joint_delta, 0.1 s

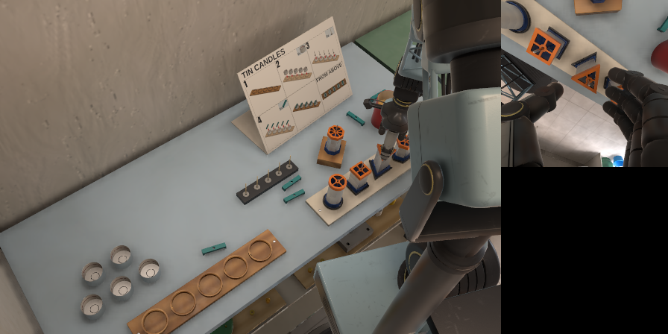R joints -3 30 -22 126 23 28 0, 551 -140 166, -1 0 -100, 80 -59 -1, 65, tips 0 -45 176, 30 43 178, 0 43 178, -30 43 178. Torso joints 620. Base. Camera -252 494 1349, 56 -14 -81, -25 -97 0

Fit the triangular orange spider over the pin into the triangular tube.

R463443459499455558539520t500488500i500512500m500512500r500512500 B500500500
